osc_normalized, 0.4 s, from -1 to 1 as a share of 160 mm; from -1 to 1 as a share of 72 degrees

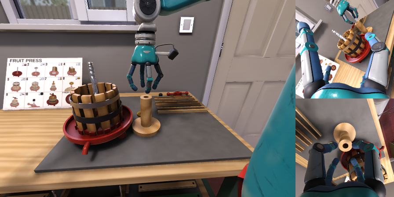R 399 -321 180, 0 3 -100, 52 86 2, 51, tips 0 -32 123, 32 0 123, 0 32 123, -32 0 123. L 456 12 217, 13 -98 -13, -99 -12 -8, 120, tips 0 67 123, 93 0 112, 0 -66 123, -93 0 112. Base. Head -46 24. Camera 141 -66 298, 63 -66 -41, -72 -70 0

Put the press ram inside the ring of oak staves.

[-0.032, -0.003, -0.037, -0.014, -0.004, -0.001, 0.20, 0.000, 0.000, 0.000, 0.000, 0.000, 0.000, 0.000, 0.000, 0.000, 0.000, 0.000, 0.000, 0.000, 0.000, 0.000, 0.000, 0.000, 0.000, -0.90, 0.000, 0.000, 0.000, 0.000, 0.000, 0.000, 0.000, 0.000, 0.000, 0.000, 0.000, 0.000, 0.000, 0.000, 0.000, 0.000, 0.000]
